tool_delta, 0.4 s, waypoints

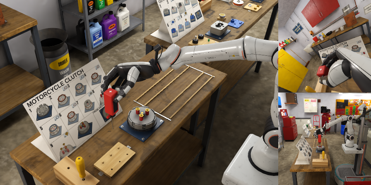R -102 792 923, -51 39 -77, -81 9 59, 36, tips 16 39 179, 32 95 177, 5 98 175, -14 57 94, -30 56 84. Base. Camera 1108, 0 65 76, 100 0 0

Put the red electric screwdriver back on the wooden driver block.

R568528648495501502485t504532491i499486496m501483494r500500500l500500500 B500500500
